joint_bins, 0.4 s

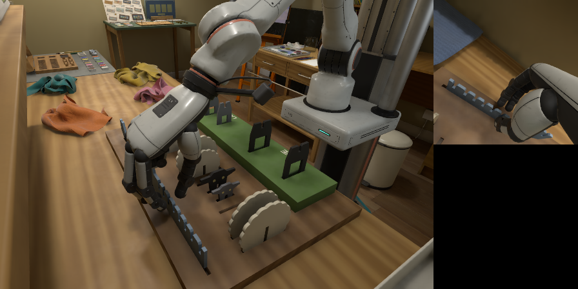R joints -19 36 78 -31 37 24, 789 227 72, -1 -1 -100, 100 1 -1, 21, tips 21 44 176, 33 86 178, 9 87 178, -14 57 94, -30 55 84. Torso joints 417. Camera 912 583 405, -45 -72 -52, -86 52 3

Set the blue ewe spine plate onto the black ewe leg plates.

128 130 129 127 124 132 38 128 129 128 128 129 128 128 129 128 128 128 128 128 128 129 128
